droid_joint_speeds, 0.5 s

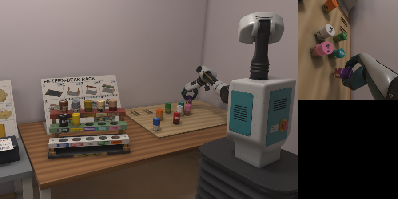R joints 73 17 39 31 -69 -76, 747 -385 96, 37 -29 -88, 63 78 0, 32, tips 15 22 124, 24 69 126, 6 70 125, -10 40 60, -21 40 54. Torso joints 290. Base. Camera -567 932 612, 77 -57 -28, -59 -81 4

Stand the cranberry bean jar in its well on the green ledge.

[0.24, -0.10, 0.24, -0.01, -0.51, 0.02, 0.82, 0.000, 0.000, 0.000, 0.000, 0.000, 0.000, 0.000, 0.000, 0.000, -0.002, 0.004, -0.007, -0.001, 0.004, -0.007, 0.000, 0.000, 0.000, 0.000]
